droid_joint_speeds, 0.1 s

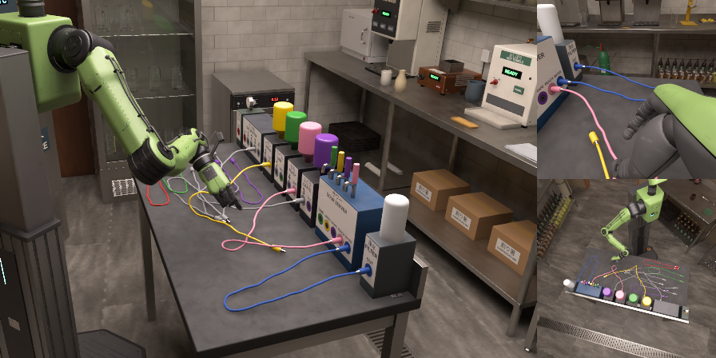R joints -28 49 119 -109 166, 262 -501 130, 37 -42 -83, -74 -67 1, 17, tips 15 24 124, 15 69 126, 6 43 74, -10 40 66. Torso joints 858. Base. Camera -892 -1214 845, 80 43 -42, 48 -87 4

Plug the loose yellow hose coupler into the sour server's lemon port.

[0.47, -0.13, -0.79, -0.03, -0.02, 0.83, 0.000, 0.000, 0.000, 0.000, 0.000, 0.000, 0.000, 0.000, 0.000, 0.000, 0.000, 0.000, 0.000, 0.000, 0.000, 0.00]
